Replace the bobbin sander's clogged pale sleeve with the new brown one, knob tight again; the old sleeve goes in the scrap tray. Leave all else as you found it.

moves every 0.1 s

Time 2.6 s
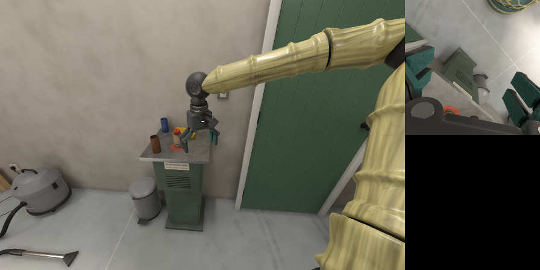C529 R494577371500600499410500457112e604490331 E474530

hold
B504500500
B513500500
R499501501 B525500500
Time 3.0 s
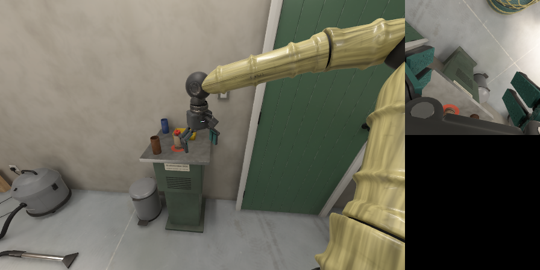C529 R494577372500600500410500457112e604490331 E474530

B537500500
B547500500
B555500499
B561500499
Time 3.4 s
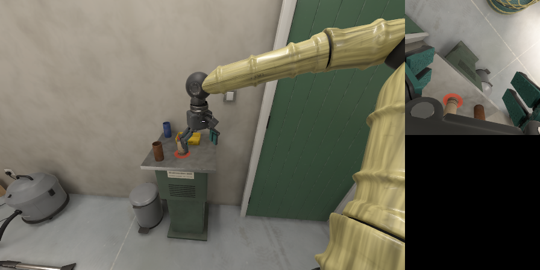C529 R494577371500600500410500457112e605490328 E474530

B564500500
B565500500
B561500500
B555500500
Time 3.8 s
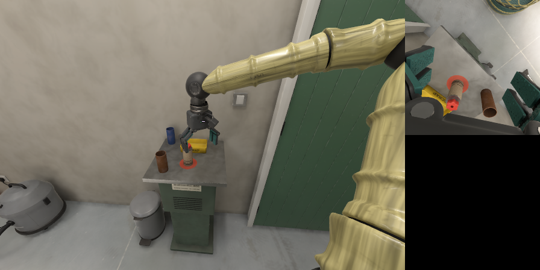C529 R494578371500600499410500457112e605490328 E474530

B548500500
B537500500
B525500500
B512500500
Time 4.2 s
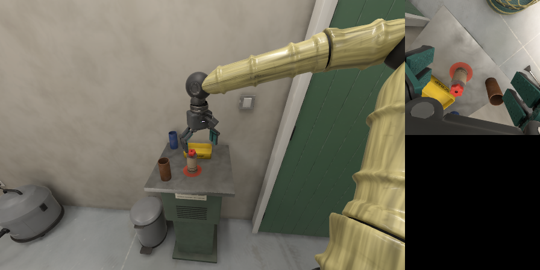C529 R494578371500600499410500457112e604490330 E474530

hold
hold
hold
hold
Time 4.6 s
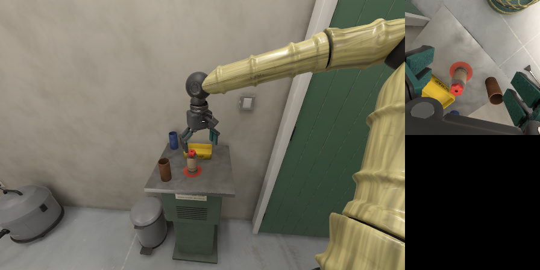C529 R494577371500600499410500457112e604490331 E474530

hold
hold
hold
hold
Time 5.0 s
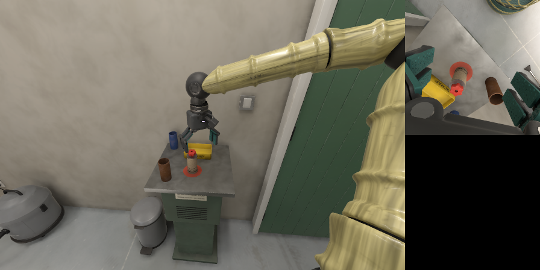C529 R494577371500600499410500457112e604490331 E474530

R497505507500519500460
R494509515500539500460e478482495
R492511519500549500460e470476493
R492512519500551500477e467476492
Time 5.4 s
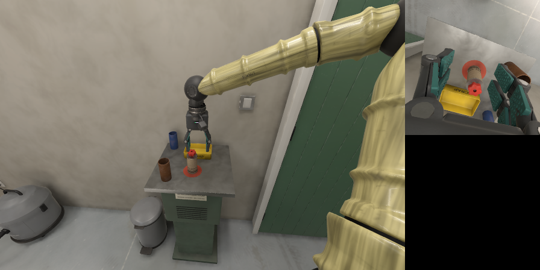C529 R492582378500600499401500512064e596484329 E474530

R493512519500551500500e464477492
R493512519501551500500e462478492
R492512519501551500500e459479492
R492512519500551500500e457481492
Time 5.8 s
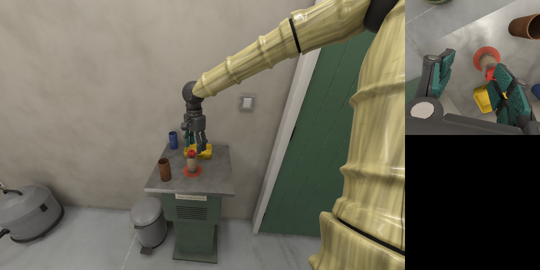C529 R489587386500600499437501577064e580474326 E474530

R493512519500551500500e455483493
R493512520501551500500e453485493
R493512520501551500500e451487494
R493511519500551500500e450490494
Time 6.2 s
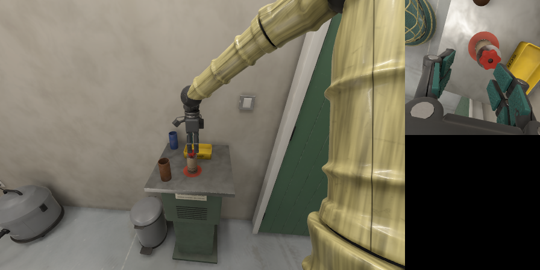C529 R486592395500600499509501600064e559468324 E474530

R494511516500552500500e450492494
R495513514501551499500e451495493
R496512511501550499500e463499497
R497512507501550500500e481503504
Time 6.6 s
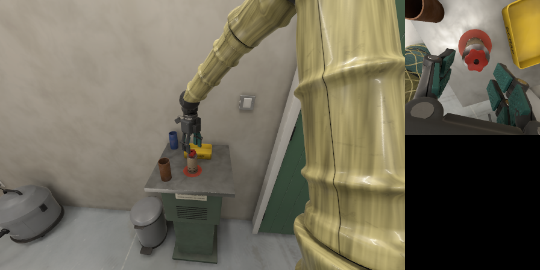C529 R484598401500600499575500566064e540466323 E474530

R498513505501551500500e492504507
R500514503500552500500e495505508
R499514501500552500500e495505507
R499513500500551500500e496504506
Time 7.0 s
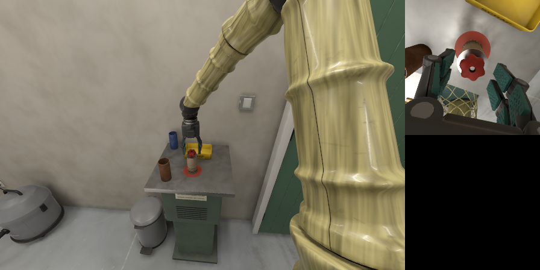C529 R484604402500600499600500494064e537468326 E474530

R500513499500551500500e496504505
R500512499501547500500e496504505
R499508499501530500500e498502503
hold
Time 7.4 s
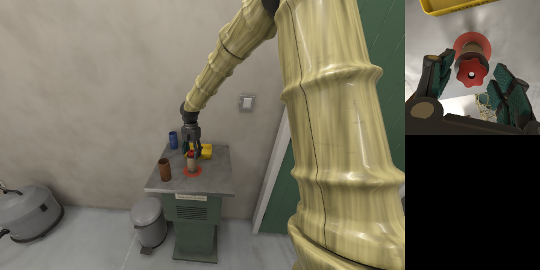C529 R484608401500600500582500443064e535469328 E474530

R500499500500501500500
R500499500
R500500500500500500460
R500500500500500500460
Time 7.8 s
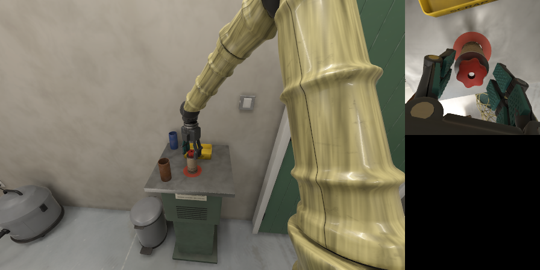C529 R484608402500600500582500443056e535469328 E474530

R500500499500500500460
R500500499500500500460
R501500498499500499490
R501500498499500499490
R501500498500496500490
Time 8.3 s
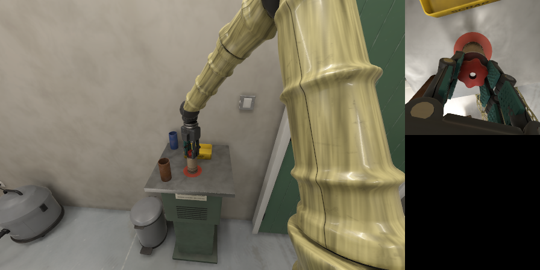C529 R483608402499600500582500443037e535470328 E474530

R501500498500478499500
R501500499500457499500e533510516
R501500499499446500500e542515521
R501500499499444500500
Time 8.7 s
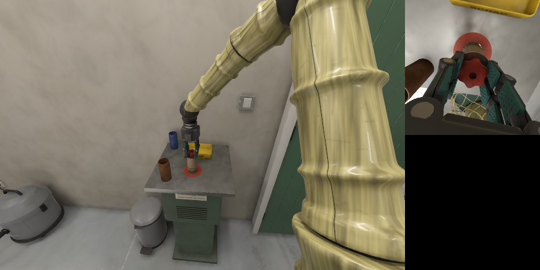C529 R483608402500600500600500490037e546473333 E474530

R500500499499444500500e542520522
R500500499499445500500
R500500499499446500500
R499500499499446500500e534525520
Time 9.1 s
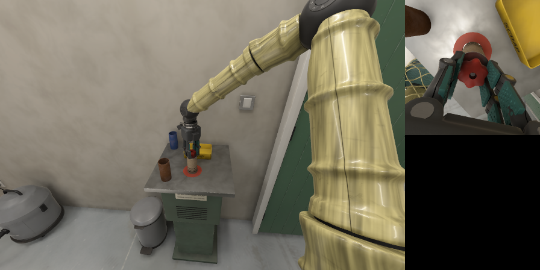C529 R484608402500600500575500566037e564482342 E474530

R499500499499446500500
R499500499500446500500
R499500499500445500500e526526517
R499500499499445500500
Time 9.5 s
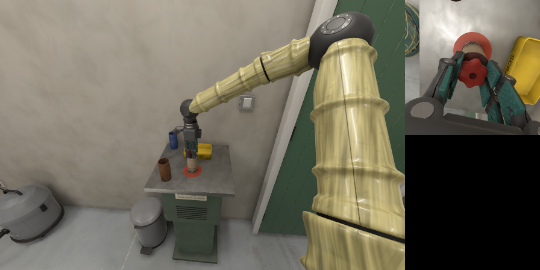C529 R484608402500600500505500600037e576493349 E474530

R498500499500446500500
R498500499500446500500e518524512
R499500498499446500500
R499500498499445500500
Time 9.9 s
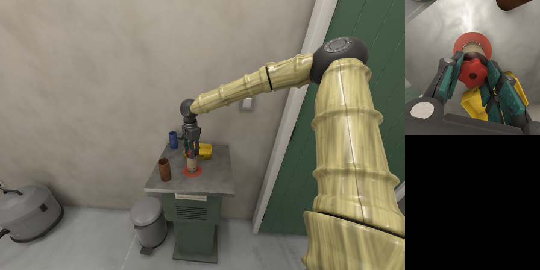C529 R484607402500600500431500573037e584503354 E474530

R499500498500446500500e513521510
R499500498500446500500
R499500498499445500500
R499500498500446500500
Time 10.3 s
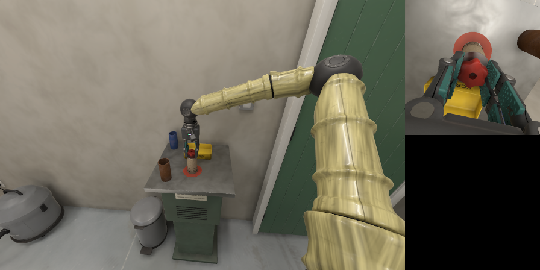C529 R484608402500600500400500501037e590512358 E474530

R499500498500445500500
R500500498500450500500
R500500498500468500500
hold
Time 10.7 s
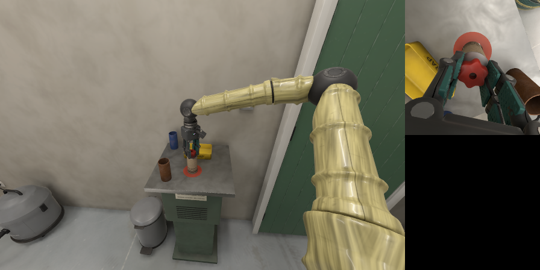C529 R483608402499600500421499438037e593519361 E474530

hold
hold
R501501499500500499527
hold
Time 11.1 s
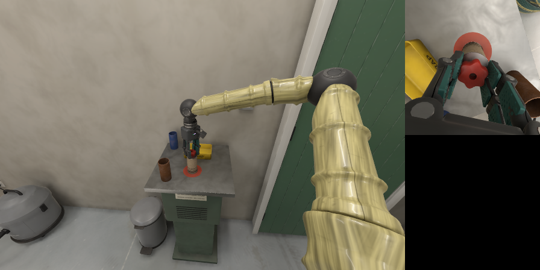C529 R484608402500600500422500437047e592519361 E474530

R500500499500500500500
hold
R500500499500512500500e497493497
R500500499500533500500
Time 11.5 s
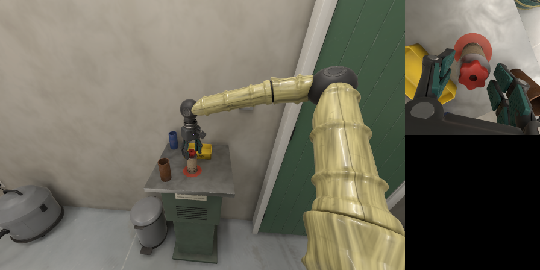C529 R484608402500600499415500448064e592518361 E474530

R499499499500549500500
R499499499500554500500
R500500500500553500500
R500499500500553500500e489480492
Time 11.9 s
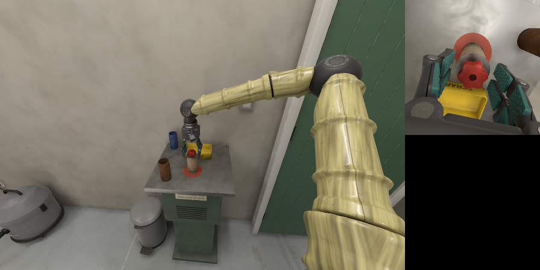C529 R484608402500600499403500524064e589511358 E474530

R499499500500554500500
R499499499500554500500
R499500499500553500500e485478489
R500499500500554500500
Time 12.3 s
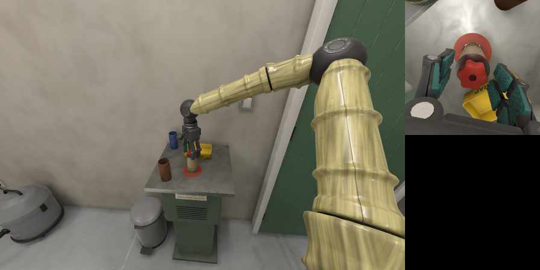C529 R483608402500600499450500587064e583502354 E474530

R500499500500554500500
R500499499500553500500e479475487
R500499499500553500500
R499499499500553500500
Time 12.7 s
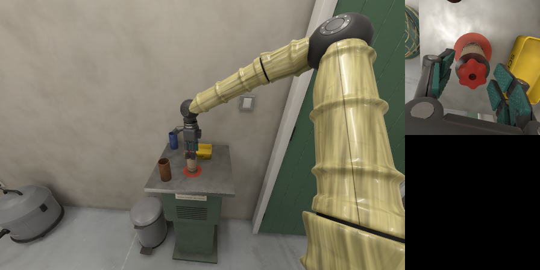C529 R484608402500600499528501596064e575492349 E474530

R499500500500554500500e471475484
R500500500500554499500
R500499499500554499500
R499499499500553500500e466477481
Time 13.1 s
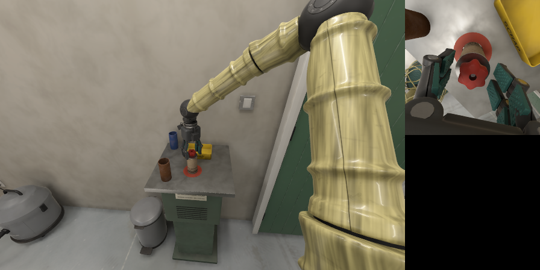C529 R484608402500600499589500546064e562481342 E474530

R500499500500554500500
R500500500500554500500
R499500500500553500500e459483479
R500500499500553499500
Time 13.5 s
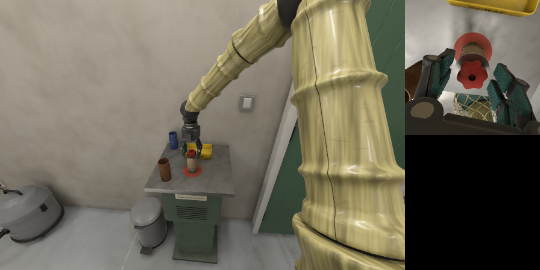C529 R483608402499600499595500468064e545473333 E474530

R499499499500552499500
R499499500500552500500e477493489
R501499500500551500500e494498497
R501500500500551499500e500500500
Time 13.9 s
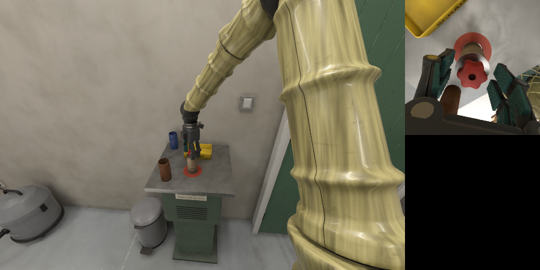C529 R484608402500600499545500411064e535470328 E474530

R500500500500543499500e500501500
R499500499500524500500
hold
R500500500
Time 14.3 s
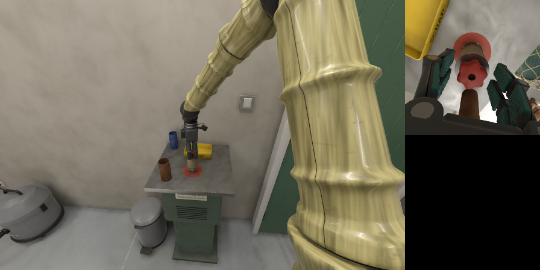C529 R484608402500600499515499401064e535470328 E474530

hold
hold
hold
R500499499
hold
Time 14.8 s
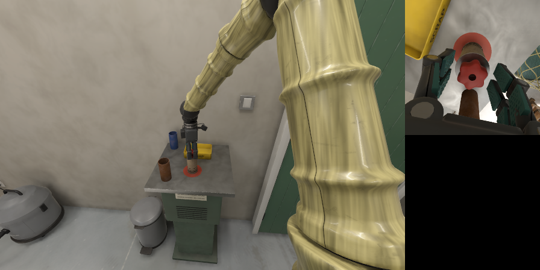C529 R483608402500600499516499401064e535470328 E474530

hold
R499500500500500500460
R499500500500500500460
R500500500500500500460
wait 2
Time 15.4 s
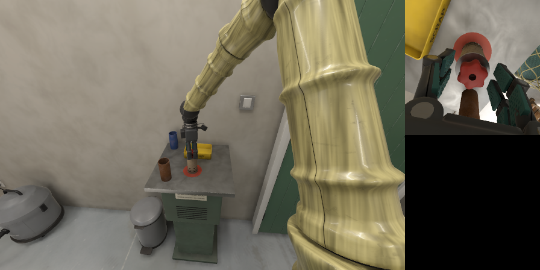C529 R483608402500600499516499401064e535470328 E474530

hold
R499499499500500500460
R499500499500500500490
R499500499500499500490
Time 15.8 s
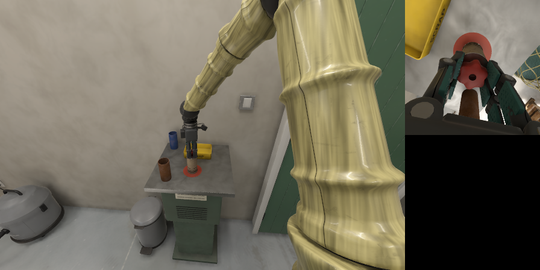C529 R483608402500600499516499401037e535470328 E474530

R499500499500482500490
R499500499500461500500
R500500499500449500500
R500500499500445500500
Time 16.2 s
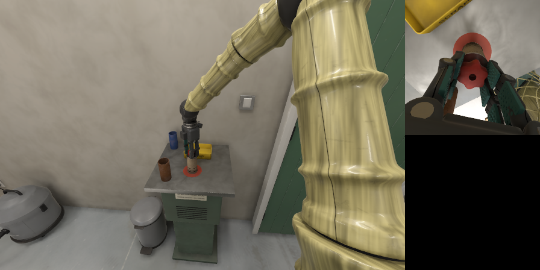C529 R483608402500600499567499426037e545473333 E474530

R499500499500445500500e541518521
R499500499500445500500
R499500499500445501500e537522520
R499500499499445501500
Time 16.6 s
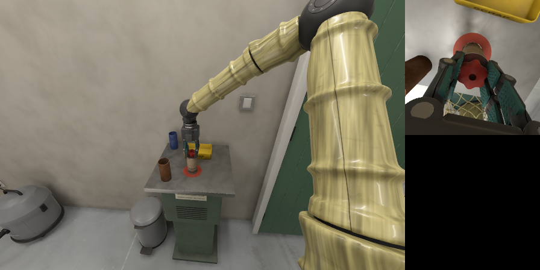C529 R483608402500600500600500498037e562481341 E474530

R499500499499446500500
R499499500499446500500
R499499500499446500500e527526516
R499499500499446501500
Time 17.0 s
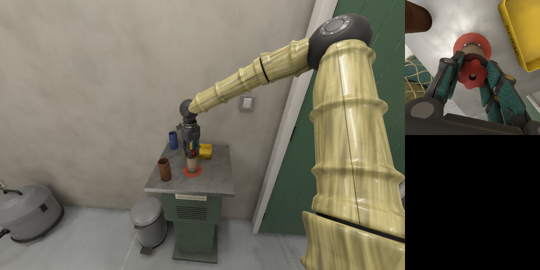C529 R483608402500600500571500571037e575492349 E474530

R499499500499446500500
R499499500499446500500
R499499500499446500500e517523512
R499499500499446500500
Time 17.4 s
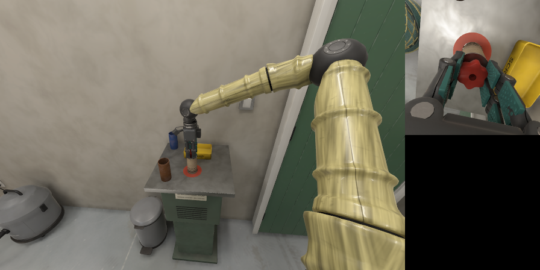C529 R483608402500600500499500600037e583503354 E474530

R499499500499446500500
R499499500499446500500
R499499500499446500500
R499499500499446500500
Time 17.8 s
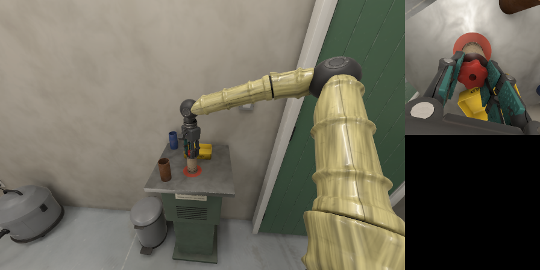C529 R483608402500600500426500568037e589512358 E474530

R499499500499447500500
R499499500500446500500e505514506
R499499499500446500500
R499499499500446499500
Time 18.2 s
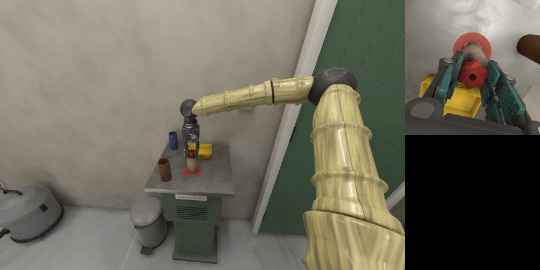C529 R483608402499600500400499494037e593519361 E474530

R499499499500446499500
R499499500500448499500
R499499500500464499500
hold
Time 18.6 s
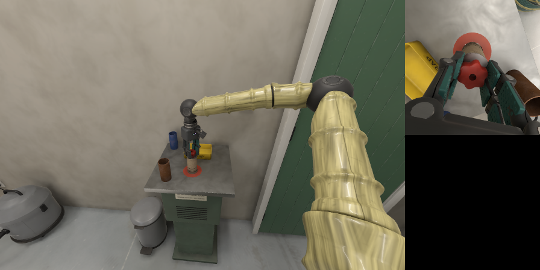C529 R483608402500600499422499437037e595525363 E474530

R499499499500497500500
hold
hold
R499499499500501500527
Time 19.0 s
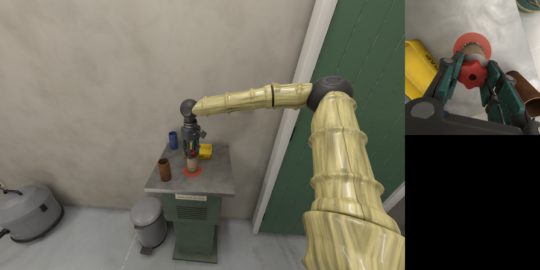C529 R483608402500600499423499437037e595525363 E474530

hold
hold
R500500500
R500500500500501500500
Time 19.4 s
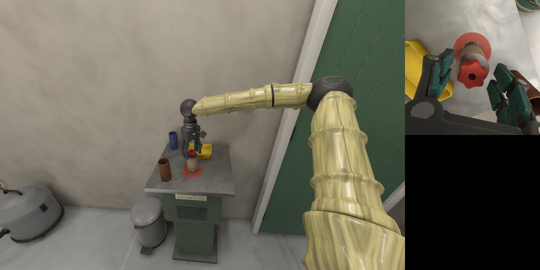C529 R483607402500600499422499437064e595525363 E474530

R500500500500518500500
R499500499500539499500
R499500499500551499500
R499499500500554500500
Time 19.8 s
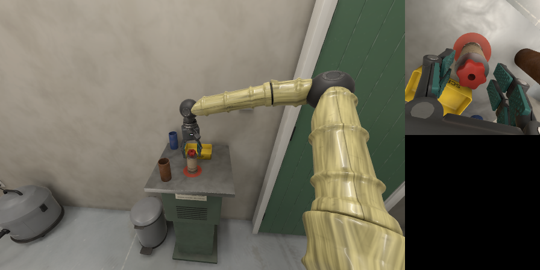C529 R483608402500600499400500490064e593521362 E474530

R500499500500554500500
R500499500500554500500
R500500499500554500500
R499499499500554500500e491480492
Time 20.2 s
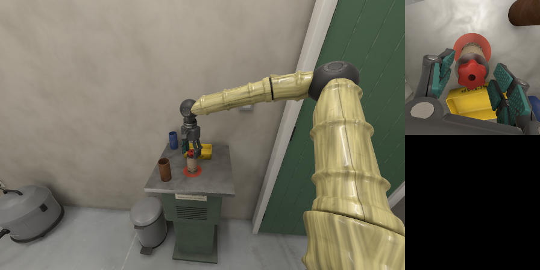C529 R483608402500600499424500565064e591515360 E474530

R500499500500554500500
R500499500500554500500
R500500499500554500500
R500500499500553500500
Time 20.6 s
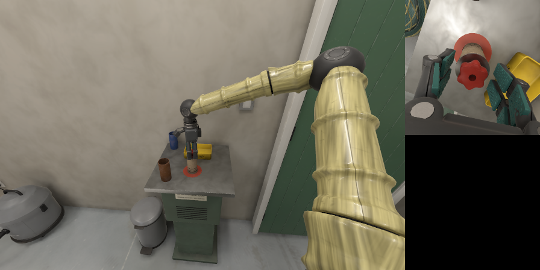C529 R483608402499600499495501600064e586506356 E474530

R499499500500553499500e483476488
R499499500500554499500
R499499499500554500500
R500499499500553500500
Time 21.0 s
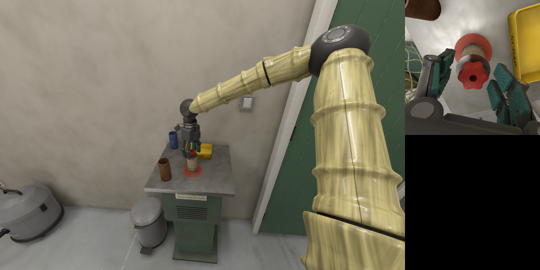C529 R483607402500600499568501573064e579496351 E474530

R500500500500553500500e476474485
R499499500500554500500
R499499499500554499500
R500499499500553499500
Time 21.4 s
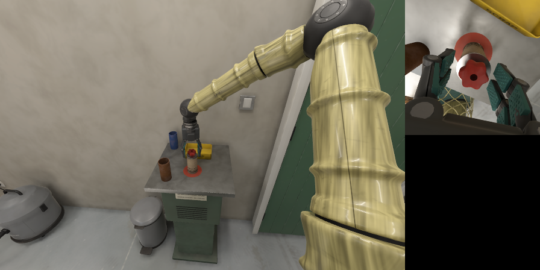C529 R483607402500600499600500501064e568486345 E474530

R500500500500553500500e466475481
R500499500501553500500
R499499499500553499500
R499499499500553499500
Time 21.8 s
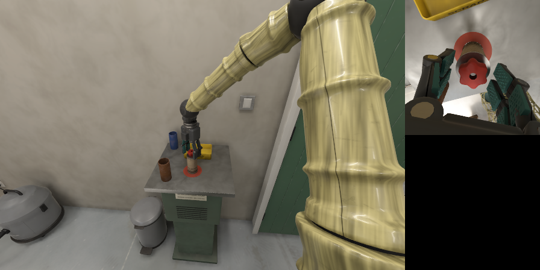C529 R483607402500600499570500429064e553476337 E474530

R500500500500553500500
R500500500500552500500e458486479
R500499499500535500500
R499499500500514499500
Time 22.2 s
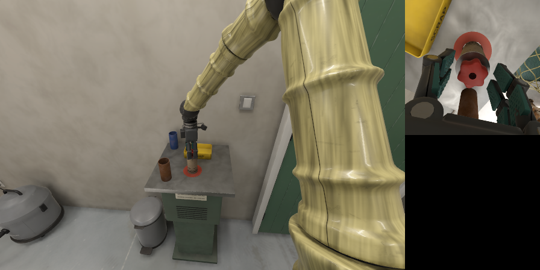C529 R483607402500600500516500401064e538470329 E474530

hold
R501501500500500500500
hold
R499499499500500500460
